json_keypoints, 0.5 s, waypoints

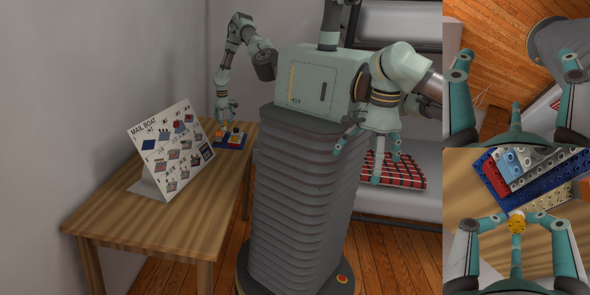R -127 -584 72, -6 5 -100, 88 -47 -8, 40, tips 0 -28 146, 24 14 146, -24 14 146. L 300 286 341, 0 0 -100, 0 -100 0, 142, tips 0 82 147, 71 -41 147, -71 -41 147. Base. Camera 1054 484 714, -66 -61 -44, -68 73 2
{"right": {"points": [-120.0, -590.6, 191.7, -153.8, -570.2, 74.4, -101.0, -598.5, 69.7], "thumb": [0.0, -28.0, 145.8], "index": [24.2, 14.3, 146.2], "middle": [-24.2, 14.0, 146.0]}, "left": {"points": [300.0, 285.1, 460.8, 300.0, 204.5, 340.5, 300.1, 366.6, 341.1], "thumb": [0.0, 82.0, 146.6], "index": [71.1, -41.1, 146.5], "middle": [-71.1, -41.0, 146.5]}, "base": [0.0, 0.0, 0.000]}

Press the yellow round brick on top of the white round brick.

{"right": {"points": [-119.9, -590.4, 198.9, -154.7, -569.4, 81.7, -99.8, -598.9, 76.8], "thumb": [0.0, -29.2, 146.8], "index": [25.4, 15.1, 146.2], "middle": [-25.2, 15.0, 147.0]}, "left": {"points": [299.7, 284.9, 460.8, 299.8, 204.3, 340.5, 299.9, 366.4, 341.1]}, "base": [-0.1, 0.0, 0.000]}
